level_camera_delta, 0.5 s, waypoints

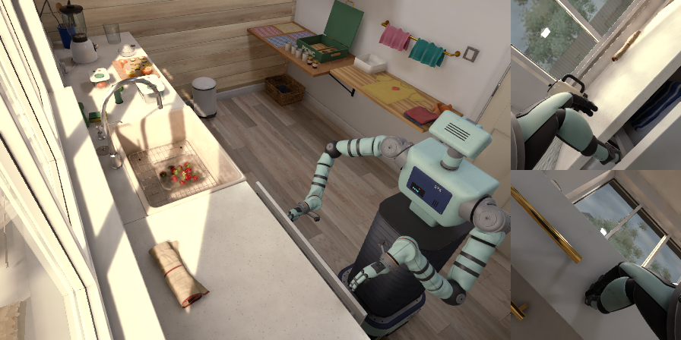R 212 1284 1031, -62 64 -44, -53 -77 -37, 0, tips 12 34 104, 18 42 105, 4 38 103. L 434 1088 619, -30 94 -16, 82 34 46, 70, tips 12 2 105, 18 -81 106, 3 -81 105. Base. Camera 2063, 4 67 74, 100 -6 0

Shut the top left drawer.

R467500483500500500500t500503499i500499500m500502501 L499501500500500499501t500499500i500500500m500500500 B500500500
